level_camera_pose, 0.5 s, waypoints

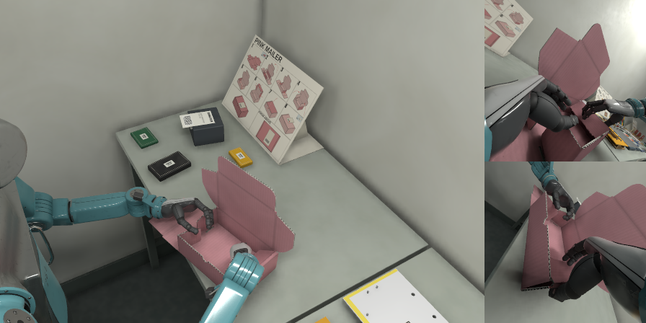R 13 982 680, 19 97 13, -15 -11 98, 61, tips 14 9 124, 21 86 125, 4 84 125. L -108 961 815, 56 7 -83, -83 14 -54, 24, tips 17 -27 125, 21 -66 126, 5 -66 125. Base. Camera 1037, 0 66 75, 100 0 0
R503746420519597513485489598061t500500500i500500500m500500500 L473740454556507417417514446024t500500500i500500500m500500500 B500500500

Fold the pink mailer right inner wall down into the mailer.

R503742420515592536484467593046t507505500m500501500 L473744454556507418418516445029t479504498m499500500
